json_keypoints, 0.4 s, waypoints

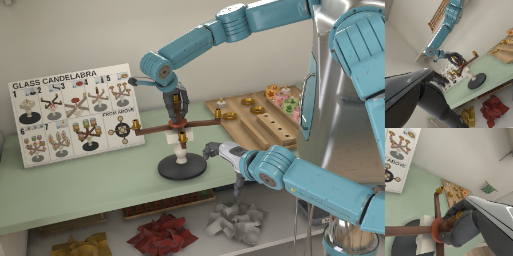R 508 -183 187, 0 -1 -100, -28 -96 1, 24, tips 12 26 124, 24 66 125, 6 65 125. L 325 114 173, 39 -37 -84, -62 57 -54, 96, tips 15 12 123, 21 -106 124, 4 -106 125. Base. Camera 171 1050 763, 21 -87 -44, -98 -19 -8
{"right": {"points": [508.0, -182.2, 306.7, 513.8, -161.7, 186.5, 501.4, -204.1, 186.8], "thumb": [12.3, 26.2, 124.1], "index": [23.8, 66.0, 125.0], "middle": [5.7, 64.6, 124.8]}, "left": {"points": [277.7, 158.1, 274.2, 289.1, 147.0, 141.8, 360.6, 80.4, 204.4], "thumb": [15.1, 12.0, 123.1], "index": [21.2, -105.7, 124.2], "middle": [4.1, -106.2, 125.3]}, "base": [0.0, 0.0, 0.000]}

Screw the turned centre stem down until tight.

{"right": {"points": [509.2, -183.9, 306.6, 497.1, -159.7, 186.5, 521.3, -209.1, 186.7], "thumb": [13.7, 22.0, 124.1], "index": [23.9, 70.2, 125.0], "middle": [5.7, 71.7, 124.9]}, "left": {"points": [277.8, 157.8, 274.3, 289.2, 146.8, 142.0, 360.6, 80.2, 204.5]}, "base": [-0.1, 0.0, 0.000]}
